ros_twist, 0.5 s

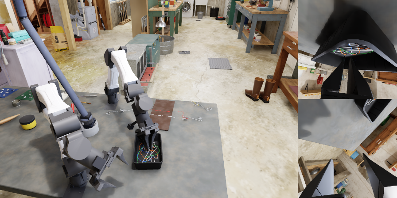R 240 -359 917, 76 -2 -65, 45 74 51, 75. L 320 -154 842, 34 -56 -75, 83 56 -4, 13. Camera 381 -802 1459, -7 86 -50, 100 6 -3

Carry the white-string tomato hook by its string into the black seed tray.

right_twist: {linear: {x: 0.000, y: 0.000, z: 0.000}, angular: {x: 0.00, y: 0.00, z: 0.00}}
right_gripper: {position: 0.075}
left_twist: {linear: {x: 0.002, y: 0.004, z: 0.021}, angular: {x: 0.04, y: 0.02, z: 0.05}}
left_gripper: {position: 0.034}
